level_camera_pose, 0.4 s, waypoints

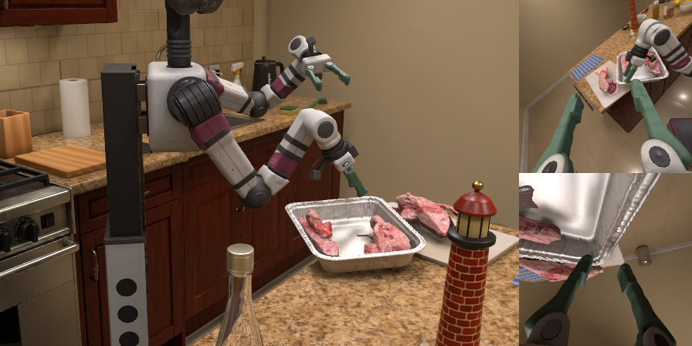R 265 482 1510, 52 81 27, -25 -16 96, 42. L 218 248 1769, 40 37 -84, -92 14 -37, 77. Camera 590, 1 29 96, 100 -2 0
R566621628552581527475484596042 L555562692540537416408514463077

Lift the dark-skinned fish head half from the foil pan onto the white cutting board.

R570632630544587521477489597042 L555562693539537416408514463077
